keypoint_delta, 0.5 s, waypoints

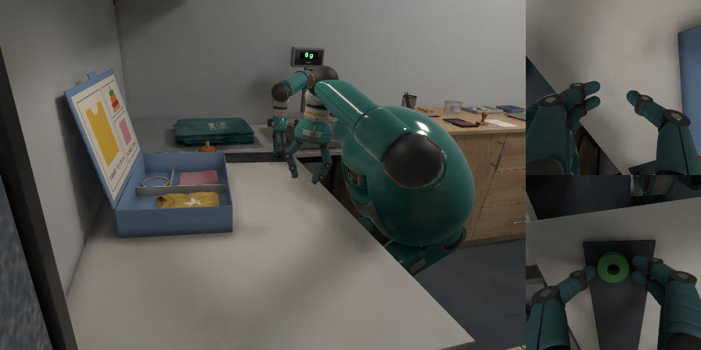R 79 456 1291, 0 100 -1, 19 -1 -98, 49, tips 0 -33 145, 12 33 146, -12 33 146. L 124 342 791, -8 100 -3, -97 -7 23, 35, tips 0 27 145, 12 -26 146, -12 -26 146. Base. Camera 1243, 2 40 92, 100 -4 0

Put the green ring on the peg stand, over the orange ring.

R500503500499501504501501495t500497500i500500500m500501500 L500500500496500501504501499t500501500i500500500m500500500 B500500500
